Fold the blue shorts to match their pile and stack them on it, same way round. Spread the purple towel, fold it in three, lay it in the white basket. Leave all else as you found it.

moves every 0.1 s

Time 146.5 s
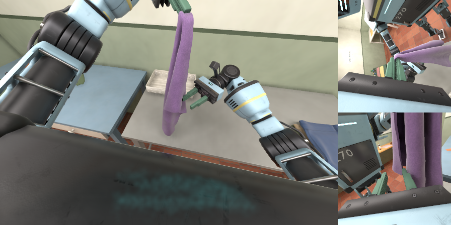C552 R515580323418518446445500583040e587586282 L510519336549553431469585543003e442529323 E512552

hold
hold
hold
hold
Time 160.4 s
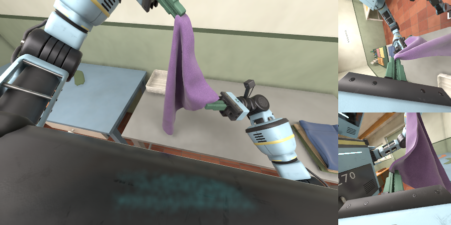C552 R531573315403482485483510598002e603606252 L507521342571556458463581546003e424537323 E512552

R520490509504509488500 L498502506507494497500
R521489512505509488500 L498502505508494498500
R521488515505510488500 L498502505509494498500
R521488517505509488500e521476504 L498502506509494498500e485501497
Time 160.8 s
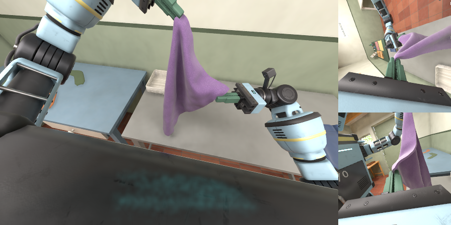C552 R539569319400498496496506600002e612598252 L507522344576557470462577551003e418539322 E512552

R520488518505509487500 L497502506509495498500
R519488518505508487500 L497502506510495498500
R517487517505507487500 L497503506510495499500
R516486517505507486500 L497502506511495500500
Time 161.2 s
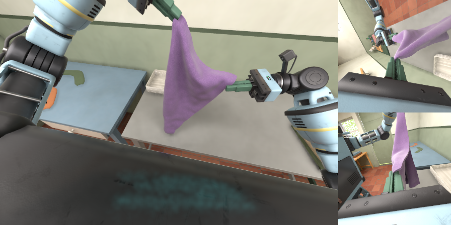C552 R549562328402519511510497599002e619587255 L505523347580559486459570559003e413540320 E512552

R516485518505507486500 L497502506512495500500
R515485518504507486500 L498502506512496501500
R514485518504506486500 L497503507512496502500
R513484517504505486500 L497503507512496502500
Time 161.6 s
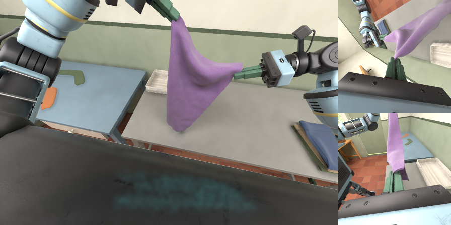C552 R554557335409536520517489598002e622576261 L505524349580560500455559567003e409540319 E512552

R511484514503504486500 L497502506513496502500
R509483511502504486500 L497502506513497502500
R508484509502504487500 L497502506512497503500
R507484507501503487500 L498502506511497504500e494495497
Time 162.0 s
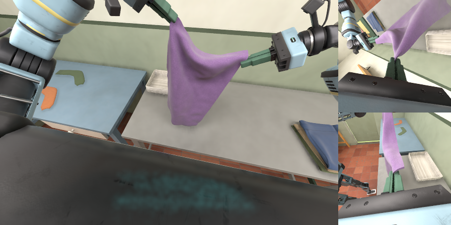C552 R559549341421555528520480596002e622565266 L503525352577562518449543575003e406540318 E512552

R506484506500502488500 L498501505511498504500e495494497
R505484505500503488500 L497501505511499505500e496495498
R504485504500503489500e499473507 L497503505510498505500
R504485503500503489500e499473506 L498503505510498505500
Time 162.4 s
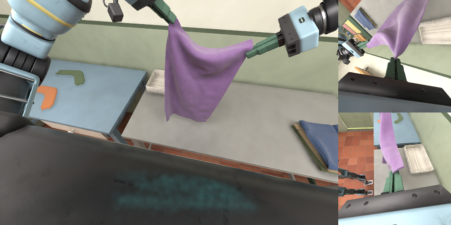C552 R562543343432567530520477595002e621554271 L502526355573563528445529578003e404538317 E512552

R504484502500502490500e496476507 L498500504510499506500
R503487502499502491500e494480507 L498502504508499506500
R502488502500502492500 L498502504508498505500
R502489501500502492500 L498501504507499505500
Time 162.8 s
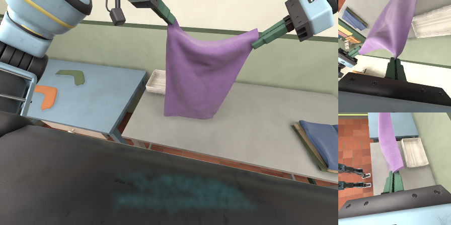C552 R563536344443576532520475595002e619544274 L501527356567564538442513580003e404536317 E512552

R501494501 L498501503504499503500
L500500501502500501500
hold
hold
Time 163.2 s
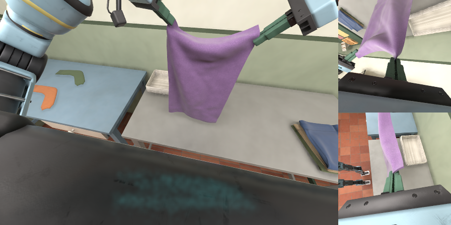C552 R563534344448579532520474595002e618542275 L501527357564564542441507580003e404535317 E512552

hold
hold
hold
hold
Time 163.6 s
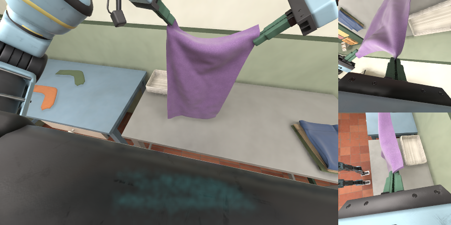C552 R563534344448579532520474595002e618542275 L501527357564564542441507580003e404535317 E512552

hold
hold
hold
hold
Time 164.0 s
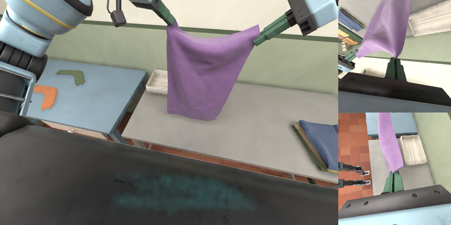C552 R563534344448579532520474595002e618542275 L501527357564564542441507580003e404535317 E512552

hold
hold
hold
hold
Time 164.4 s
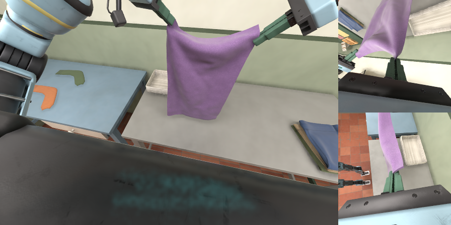C552 R563534344448579532520474595002e618542275 L501527357564564542441507580003e404535317 E512552

hold
hold
hold
hold
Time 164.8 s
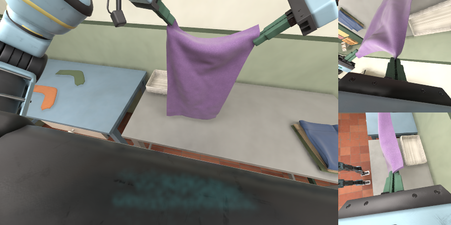C552 R563534344448579532520474595002e618542275 L501527357564564542441507580003e404535317 E512552

hold
hold
hold
hold
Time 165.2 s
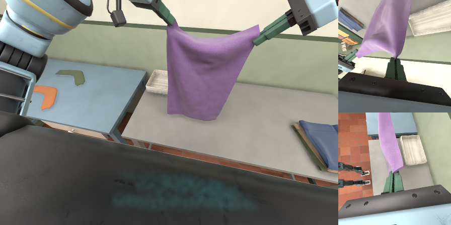C552 R563534344448579532520474595002e618542275 L501527357564564542441507580003e404535317 E512552

hold
hold
hold
hold
